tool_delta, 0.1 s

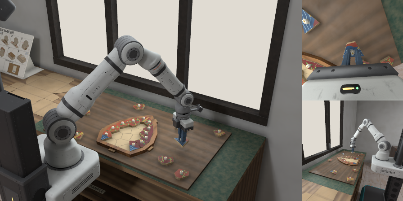R 148 1027 1460, 0 100 0, 48 0 -88, 13. Base. Camera 1849, 0 49 87, 100 0 0

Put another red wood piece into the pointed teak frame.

R449462484500500489493 B500500500
